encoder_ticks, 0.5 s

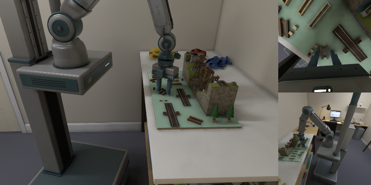R joints -10 41 -3 122 6 18 118, 473 61 25, 0 0 -100, 90 -43 0, 40. Torso joints 555. Base. Camera 548 -745 440, -21 86 -47, 97 23 0
1930,2509,2019,3433,2119,2252,3387,40,555,0,0,2048

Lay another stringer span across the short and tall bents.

1929,2515,2019,3432,2121,2248,3389,21,555,0,0,2048
